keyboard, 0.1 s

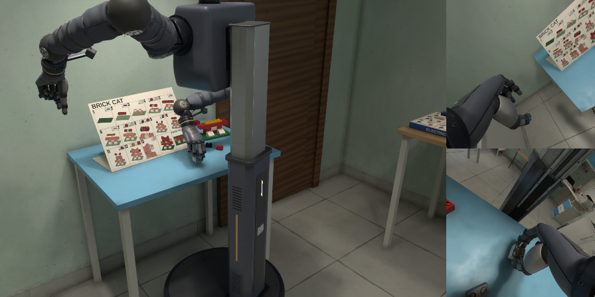R -114 685 1540, 0 100 0, 53 0 -85, 29, tips 15 23 124, 24 66 126, 6 67 125, -10 40 66, -21 39 59. L -499 349 1162, 0 100 0, 58 0 -81, 31, tips 15 -15 124, 15 -78 125, 6 -43 74, -10 -40 66, -21 -40 59. Base. Camera 722, 0 39 92, 100 1 0

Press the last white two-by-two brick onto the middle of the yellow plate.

R> d3 r12 w17 x17 thumb 0 2 -1 index 0 -1 -1 middle 0 -1 0 little 0 0 -1
